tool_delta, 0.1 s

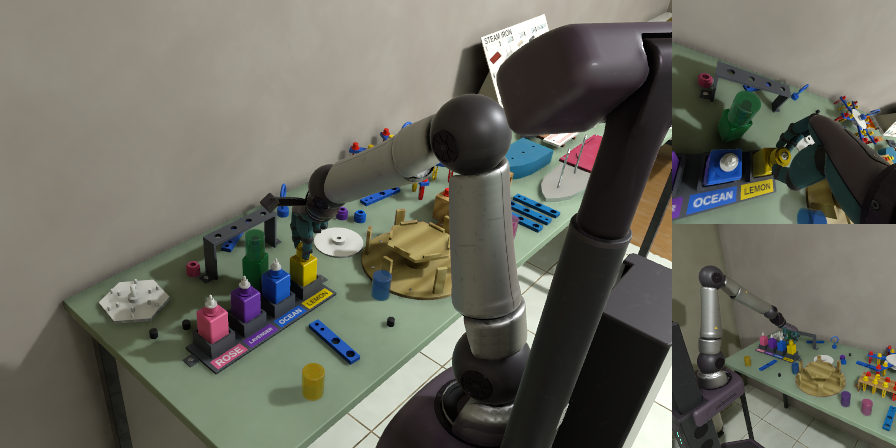R -24 767 1043, 0 100 -1, -27 1 96, 22, tips 15 28 124, 23 65 125, 6 65 125, -10 43 56, -22 42 51. Base. Camera 880, 3 56 83, 100 -5 0

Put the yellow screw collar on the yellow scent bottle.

R500500501500499553486t502517495i499492498m500491497r499500501l500500500 B500500500
